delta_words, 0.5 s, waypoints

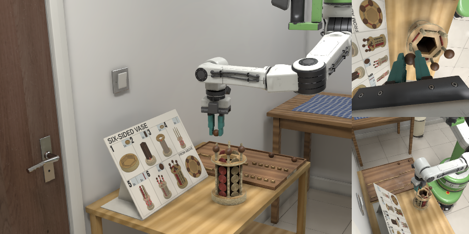R 124 529 1607, 0 100 0, 94 0 -34, 22. Base. Camera 774, -1 28 96, 100 3 0

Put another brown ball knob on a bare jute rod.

R right 1 down 10 close 3 B500500500
